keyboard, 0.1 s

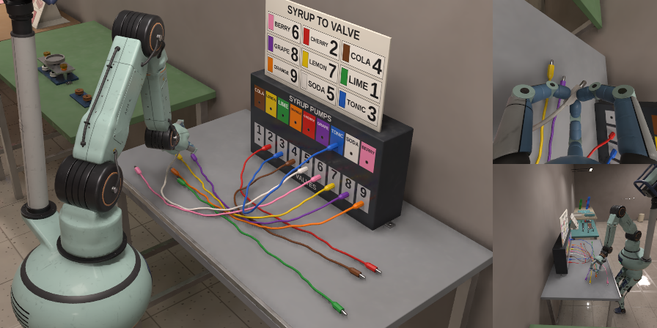R -206 1001 1779, 15 53 84, 89 -43 11, 12, tips 0 -16 132, 10 5 129, -13 8 132. Base. Camera 1101, 0 52 85, 100 0 0

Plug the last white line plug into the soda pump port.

> d16 r7 s12 e1 x12
